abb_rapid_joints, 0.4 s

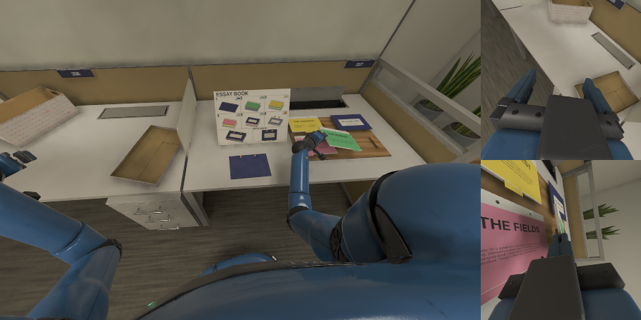R joints 27 18 86 -59 -49 -24, 574 -626 870, 36 -90 -22, -4 -25 97, 5. L joints 34 34 133 0 -109 0, 517 514 1118, 70 48 -53, 57 -82 0, 94. Torso joints 553. Base. Head -17 52. Camera 102 -21 1471, 58 -17 -79, -29 -96 0
T_ROB_R: MoveAbsJ [26.8,17.6,85.8,-58.9,-48.8,-23.9], vmax, fine, tool0;
T_ROB_R: g_MoveTo 5.3;
T_ROB_L: MoveAbsJ [34.2,33.7,133.2,-0.4,-108.9,0.0], vmax, fine, tool0;
T_ROB_L: g_MoveTo 94.0;
Set_torso [553.0];
Set_base [0.0,0.0,0.0];
Set_head [-16.6,52.4];

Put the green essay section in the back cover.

T_ROB_R: MoveAbsJ [14.8,12.5,93.0,-64.5,-59.9,-20.6], vmax, fine, tool0;
T_ROB_R: g_MoveTo 0.5;
T_ROB_L: MoveAbsJ [34.3,33.6,133.2,-0.2,-108.9,0.0], vmax, fine, tool0;
Set_base [0.1,0.1,0.0];
